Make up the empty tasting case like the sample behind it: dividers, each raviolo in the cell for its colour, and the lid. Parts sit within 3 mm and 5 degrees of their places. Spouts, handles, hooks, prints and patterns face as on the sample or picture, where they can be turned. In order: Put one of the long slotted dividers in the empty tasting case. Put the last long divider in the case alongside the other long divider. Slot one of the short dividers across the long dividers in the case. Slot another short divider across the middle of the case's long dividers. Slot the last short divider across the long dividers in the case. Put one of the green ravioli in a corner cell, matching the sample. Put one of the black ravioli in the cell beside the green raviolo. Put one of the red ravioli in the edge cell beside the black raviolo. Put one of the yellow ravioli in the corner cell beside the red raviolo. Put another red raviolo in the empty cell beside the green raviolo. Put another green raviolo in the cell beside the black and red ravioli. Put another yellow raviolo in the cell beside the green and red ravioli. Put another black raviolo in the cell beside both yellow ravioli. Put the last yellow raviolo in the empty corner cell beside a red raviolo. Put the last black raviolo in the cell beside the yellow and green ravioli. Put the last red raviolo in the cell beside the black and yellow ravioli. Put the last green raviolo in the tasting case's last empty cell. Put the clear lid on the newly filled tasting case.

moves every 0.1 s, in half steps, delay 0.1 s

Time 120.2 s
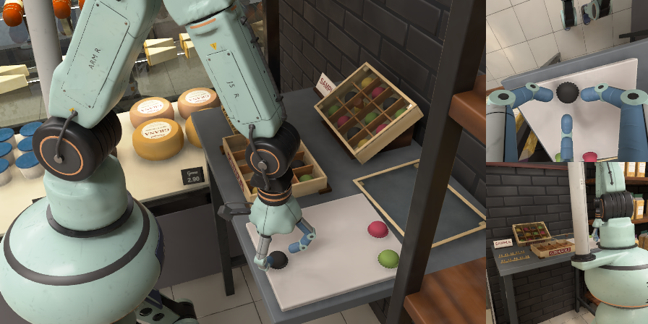C538 R502677404500600501549499587045t500469632i527515632m474515633e465536417

hold
hold
R503520501t500503500i496498500m504498500
R504536500
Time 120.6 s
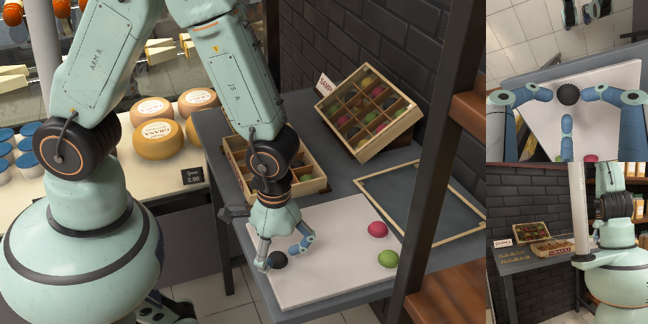C538 R502678404500600500549500587045t500469632i527515632m474515633e466537417

R504530498i496498500m504498500
R502514499t500505500i496498500m504498500
R498506501i500501500m504498500
Rm501500500
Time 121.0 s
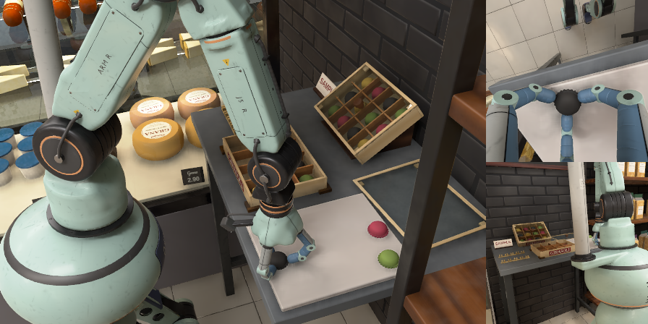C538 R502683404500600500549500587035t500474632i523513632m478513633e471540416

Rt500498500i499500500m501500499
Rt500500499i496498499m504498498
Rt500501499i494497498m505497497
R500498500i495497498
R500494500t500503499m506497497
R500486500
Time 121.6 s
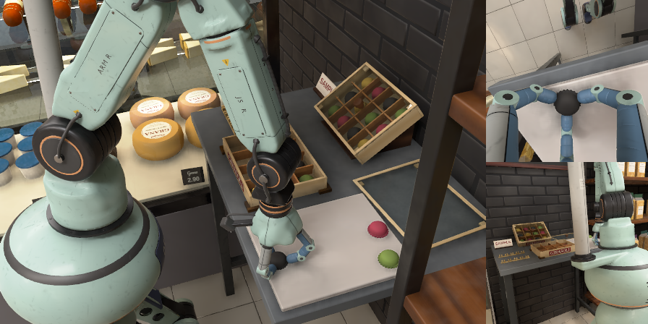C538 R502683404500600500549500587034t500474632i522512632m478512632e471540416

R500474500i495498498m505498498
R498460505
R497450517
R491462550500498500500m505497498
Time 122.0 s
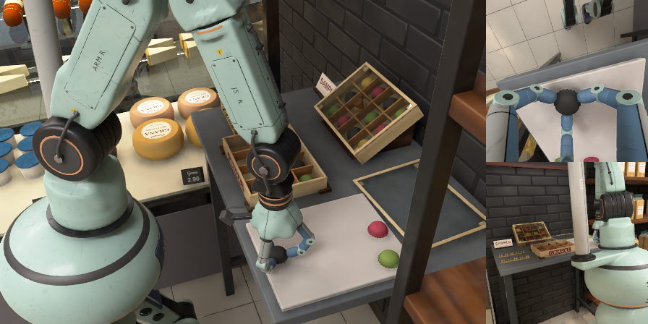C538 R502678404500600500549500587034t500475632i522512632m479512632e466537417

R487480584500494500500
R486492602500490500500
R485498605501490502500i494498497m506497497
R484500603501490502500t500504498i493497497
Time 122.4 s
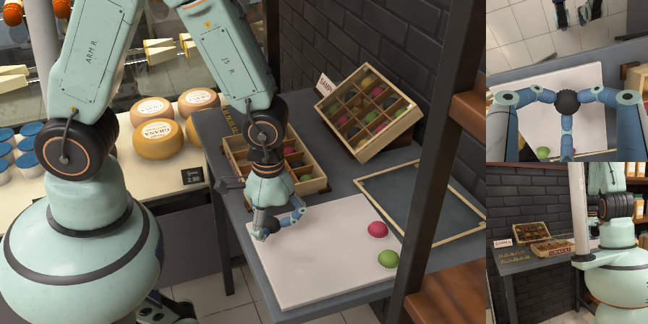C538 R499672420500600499545500589034t500475632i522512632m479512632e459532425

R482502604501488502500i492497496m507496496
R482502604502488499500
R482500604502488499500
R483500606503488501500
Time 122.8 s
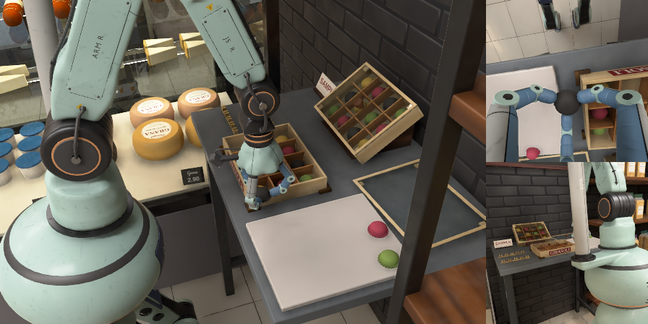C538 R496672443500600499538501593034t500475632i522512632m479512632e457532434

R484502603503488501500
R487508589503488501500
R490514572503490501500
R493522544502492499500
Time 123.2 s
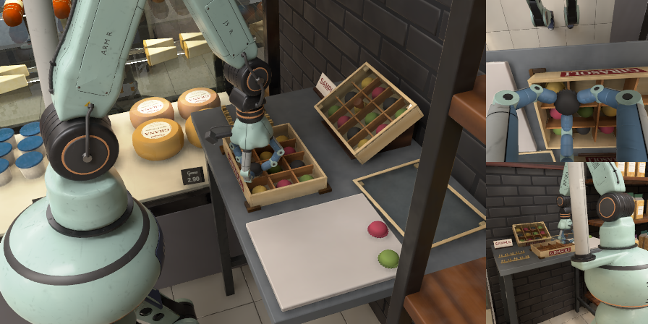C538 R492673464500600499529501596034t500475632i522512632m479512632e457534443

R497524519502494499500i494498497m506497497
R500516504t500503499
R500506500i495498498m505497498
hold
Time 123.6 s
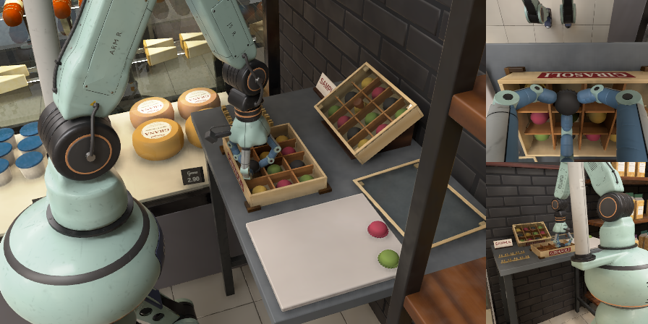C538 R491677470500600500525500597034t500475632i522512632m479512632e460536447

hold
R500506500t500502499i496499498m504498498
R499510498t500501499i499500499m501499499
Rt500499500i501501500m499501500
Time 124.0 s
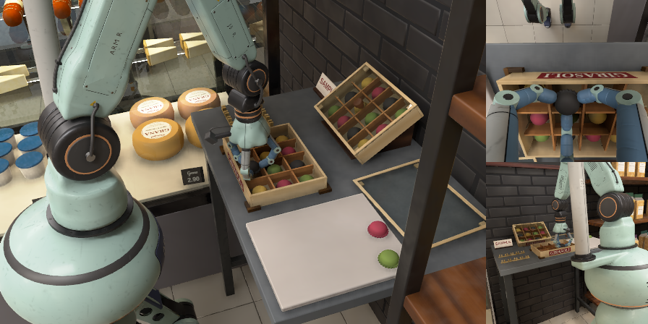C538 R491678470500600500525500597034t500475632i522512632m479512633e460537448

R500496500t500496500i503502500m497502500
R500470500t500494501i504502500m496503500
R505450496t500496500m496502500
R533462475m497502500
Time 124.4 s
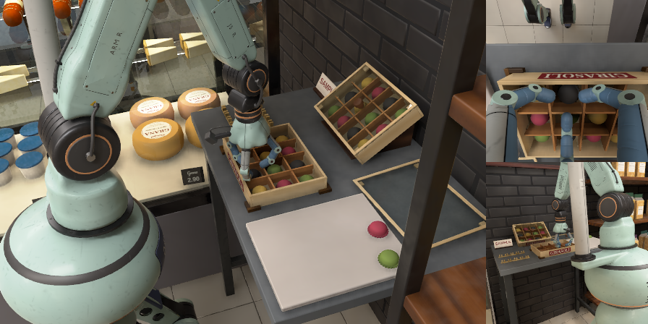C538 R491676470500600500525500597040t500471632i524514632m476513633e459536447

R561488451498502501500i501501500
R582502438
R586504433500502500500
R587502431500502500500
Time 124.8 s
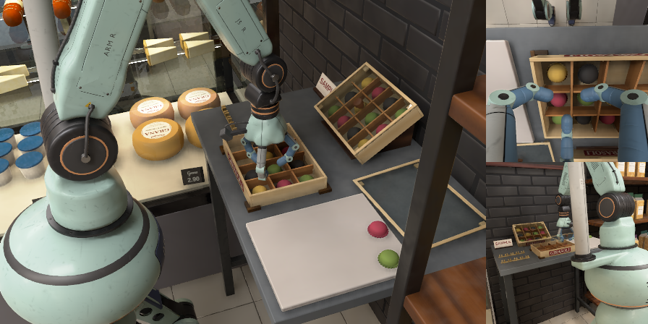C538 R503671461500600500526500597045t500470632i526515632m473515633e460535441

R587500431499504498500
R587502431
R587502431499502498500
R586502433
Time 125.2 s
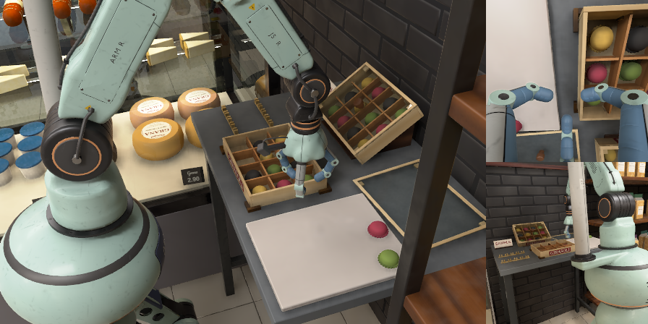C538 R522671446500600500528500596045t500470632i527515632m473515633e470540436

R586502433497504499500
R586502432
R585504434500502500500
R574510441500502500500
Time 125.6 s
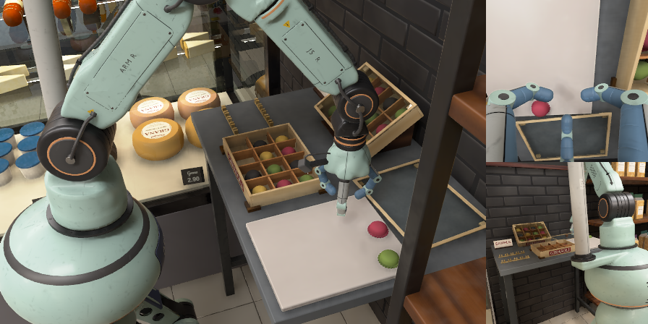C538 R542672431499600500530500595045t500470632i527515632m473515633e480548429

R561516451499504498500
R537522470
R517526488
R504518498
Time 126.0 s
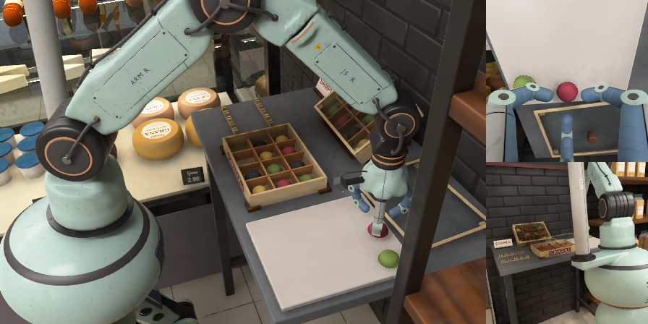C538 R555675421499600500532500595045t500470632i527515632m473515633e489557424

R500506500
hold
hold
R501520502t500503501i496498501m505497500
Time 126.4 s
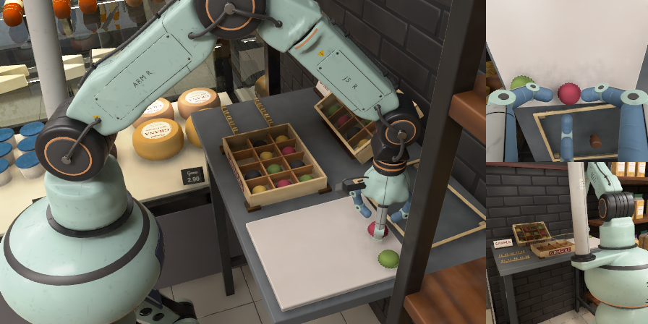C538 R555678420500600500532500595045t500470632i527515632m473515633e490558424

R501536502
R501530502t500505500i496498500
R501514502t500505500i495497500m505497500
R498506501t500505500i499500500m502499500
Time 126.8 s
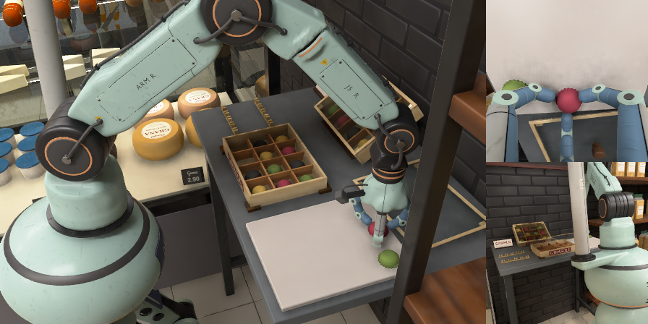C538 R556683421500600500532500595037t500473633i523514633m477513633e492561424

Rm501500500
Rt500499499i498499499m503499498
Rt500501498i495497497m506497497
Rt500503497i492495496m509495495
R500498500
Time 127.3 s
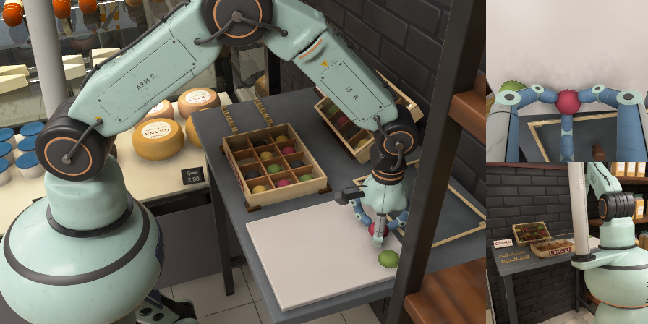C538 R555683421500600500532500595035t500475632i523513633m478513633e492561424

R499494498t500504498
R500484500i491496496
R498476501
R495460504
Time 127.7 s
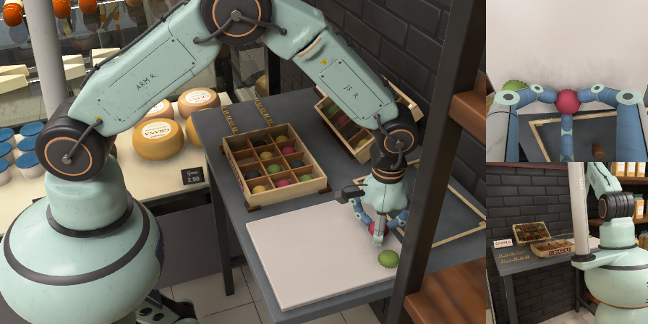C538 R555682421500600500532500595035t500475632i523512633m478512633e491560424

R486448513
R460462537
R435482561500498500500
R427494572
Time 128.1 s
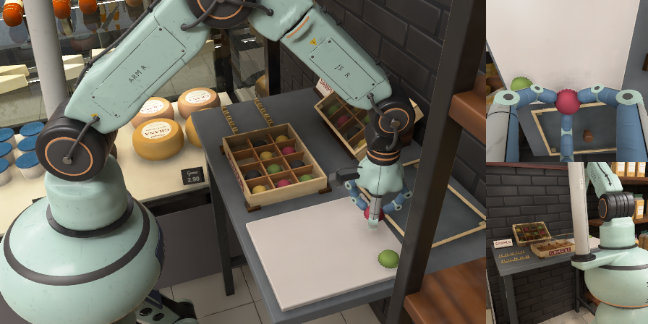C538 R551673425500600500532500595035t500475632i523512633m478512633e485553426

R425500573
R422500571501498502500
R421500574501496502500
R423500573
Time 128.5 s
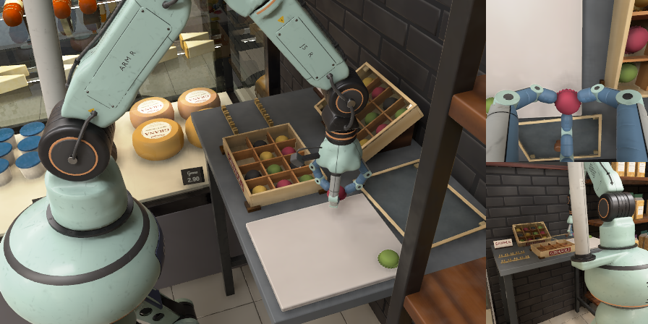C538 R534672441500600500530500595035t500475632i523512633m478512633e476545434

R423500573501498502500
R423500573
R421500574500498500500
R423500573
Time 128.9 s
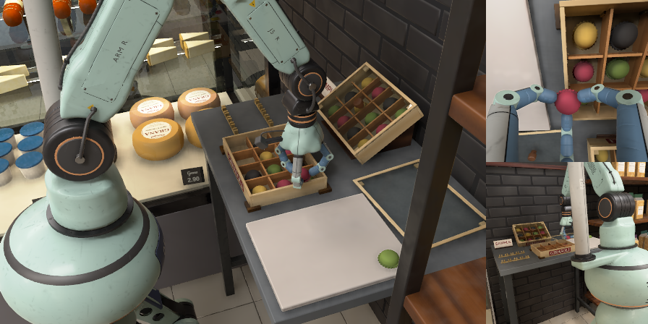C538 R517672457500600500529500596035t500475632i523512633m478512633e468539440

R425500573501498502500
R423502573501496502500
R425502573
R432506565503498501500
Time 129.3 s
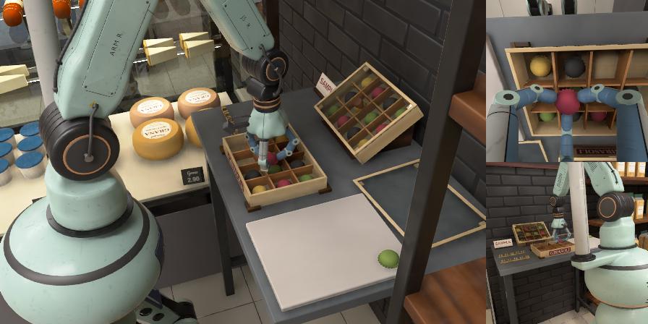C538 R500672473501600499527501596035t500475632i523512633m478512633e460536447

R446514552503498501500
R468522532
R488524512501498502500i491497496m508495496
R497516503
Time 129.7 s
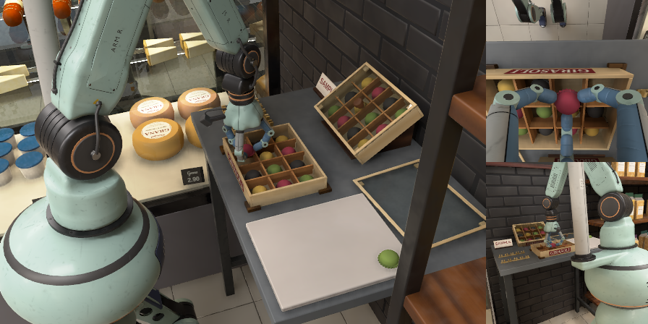C538 R488675484501600500526500597035t500475632i523512633m478512633e457537453

hold
hold
hold
R501506497t500502499i495498498m504498498
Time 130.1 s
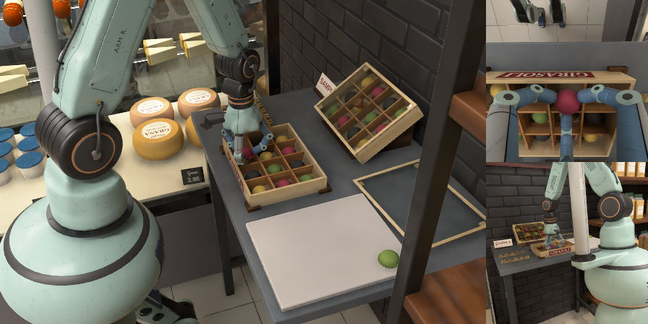C538 R487677484500600500525500597035t500475632i523512633m478512633e459538454

R500510496t500500499i500499500m501500500
Rt500498500i502501500m498501500
R500496500t500495500i504502500m496502500
R500470500i504503500m495503500
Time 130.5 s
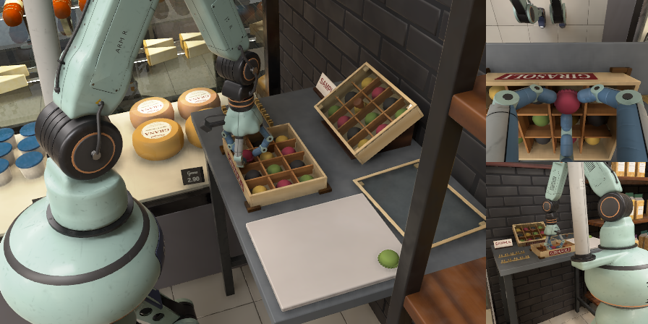C538 R487678484500600500525500597035t500474632i523512633m478512633e459539455

R505450496
R524462470m498502500
R547488442
R560502428
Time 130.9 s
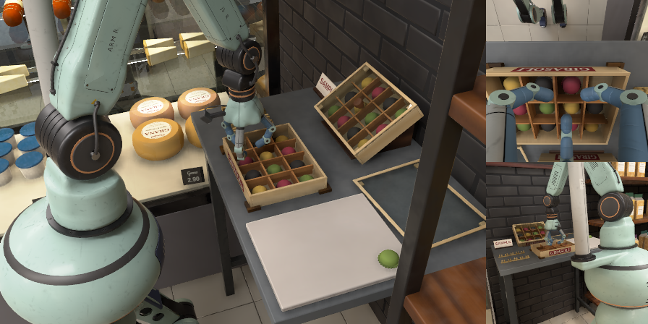C538 R490671481500600500525500597045t500470632i527515633m473515633e455535449

R565502423
R566500421
R566502421
R566502421
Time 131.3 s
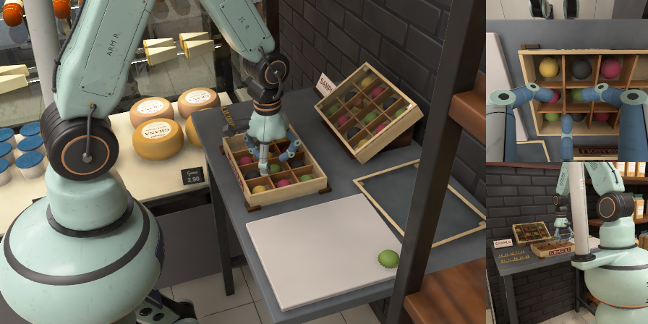C538 R503671465500600501525500597045t500470632i527515633m473515633e461536443

R566502421
R564502422
R564500422
R566500421
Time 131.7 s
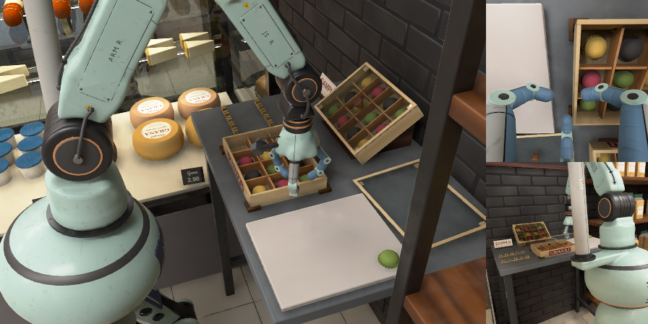C538 R518672447500600501525499597045t500470632i527515633m473515633e468539436

R565500423
R564502422
R566502421
R566502421
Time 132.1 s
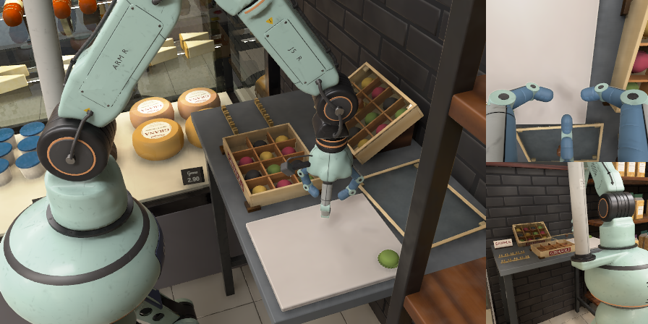C538 R532672430500600500525500597045t500470632i527515633m473515633e475543429

R566502421
R563500424
R561502425
R552510435
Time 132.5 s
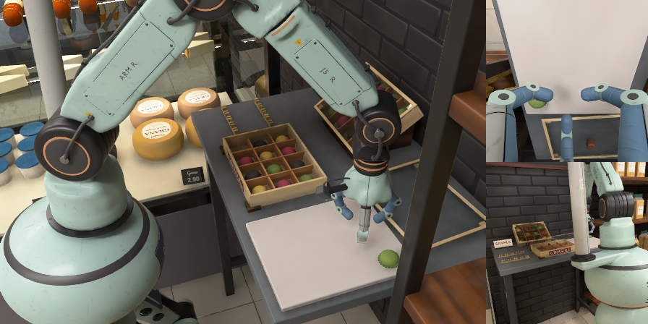C538 R547672413500600500525500597045t500470632i527515633m473515633e483551421

R543518448
R526524469
R510524489
R502516499
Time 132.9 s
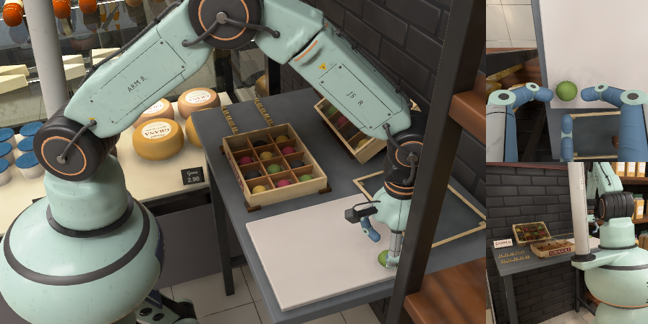C538 R556676401500600500525500597045t500470632i527515633m473515633e490558415

hold
hold
hold
R499520498t500503500i495498499m505497499
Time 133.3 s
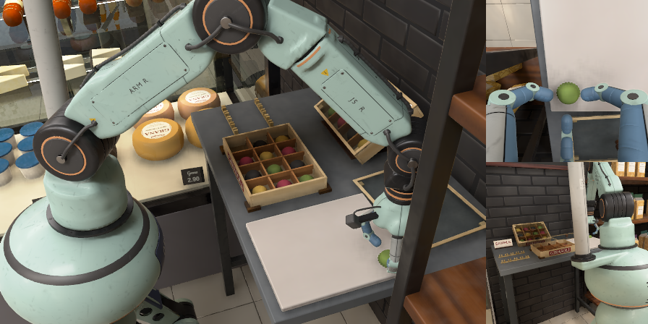C538 R556678401500600500525500597045t500470632i527515633m473515633e490560415

R499536498i495498499
R500530500t500505501i495498500
R500514500t500505500i496498500m505498500
R498506501t500505500i496498500m504498500
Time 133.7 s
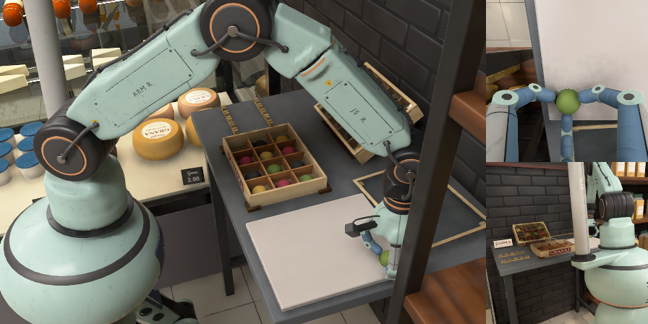C538 R556683401500600500525500597037t500473633i523513632m477513632e492562414

Rt500504500i501500500m500501500
Rt500500499i498499499m502499499
Rt500502498i495497497m505497497
Rt500503497i492495496m508495496
R500498500t500504497
R499494498m509496496
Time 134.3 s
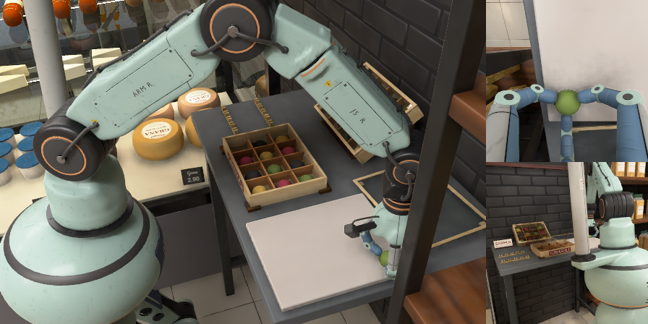C538 R556683401500600500525500597035t500475632i522513632m477512632e493562414

R500486500
R498476501
R494458507
R488446516
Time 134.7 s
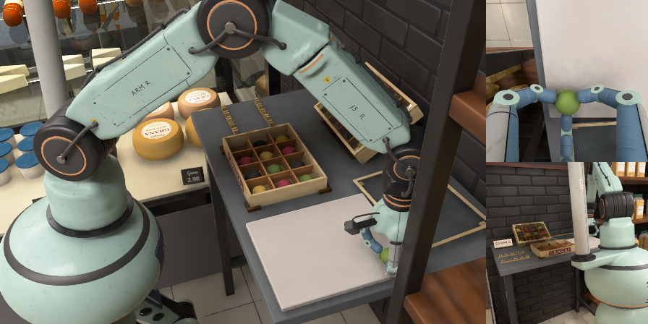C538 R556680401500600500525500597035t500475632i522512632m477512632e491561415

R467462545500498500500
R445482574501496502500
R437494589501496502500
R437500589500494500500
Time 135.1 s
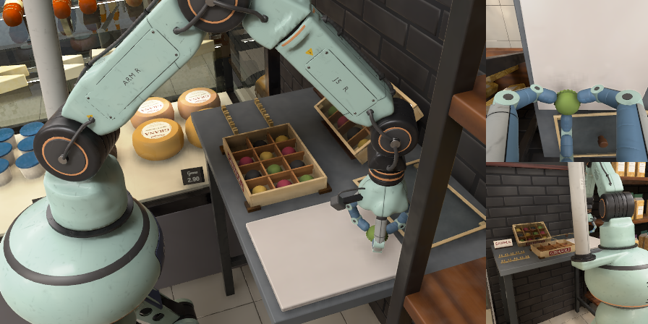C538 R549672411500600500524500597035t500475632i522512632m477512632e484552420

R435502590500492500500
R434500588501492502500
R434500588501494502500
R436500587501494502500
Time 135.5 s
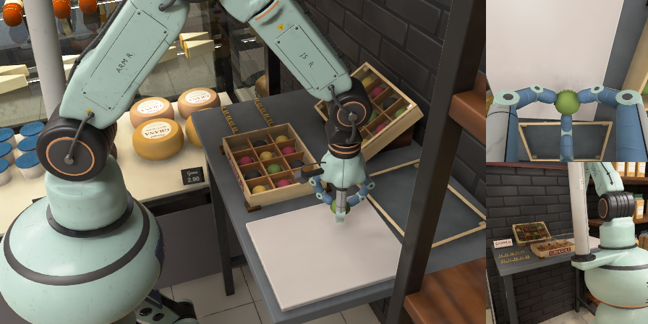C538 R534672430500600499518500598035t500475632i522512632m477512632e476544429

R434500588501494502500
R435500590501492502500
R434500588503492501500
R435500590502494499500
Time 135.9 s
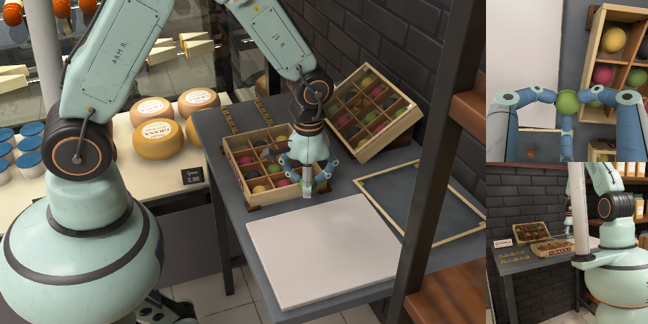C538 R520672450500600499514501599035t500475632i522512632m477512632e469540438

R434500588500494500500
R434500588501492502500
R437500589503492501500
R437500589503494501500
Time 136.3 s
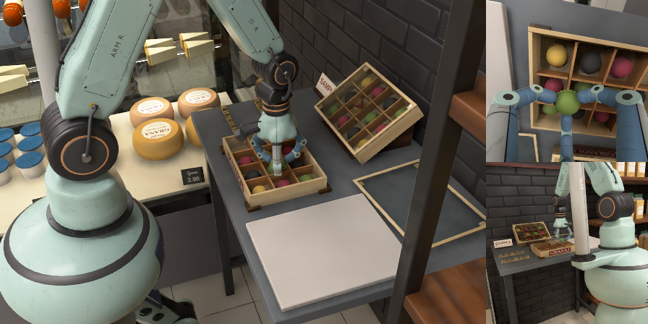C538 R505672469500600499508501600035t500475632i522512632m477512632e462537446

R435500590501494502500
R436502587501494502500
R443504578503494501500
R452510565503492501500
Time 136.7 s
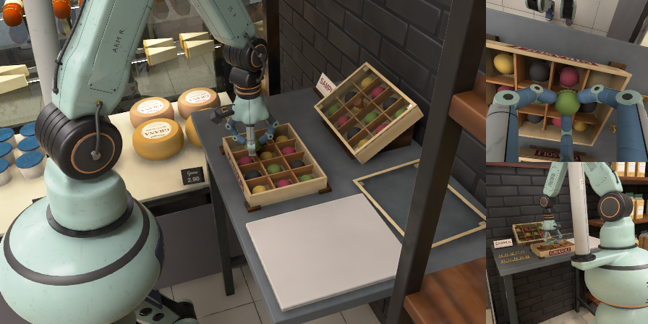C538 R490672489500600499503501600035t500475632i522512632m477512632e457537454

R470518542
R488524518501498502500
R498516505
R500506500
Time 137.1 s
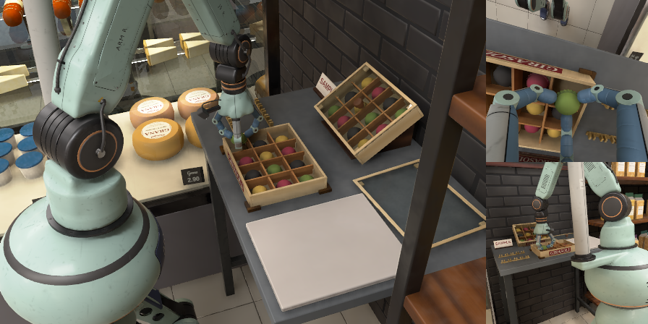C538 R483676498500600500500500600035t500475632i522512632m477512632e456540461

hold
hold
R499504498t500502499i496498498m504498498
R498508496t500501500i499500500m501500500
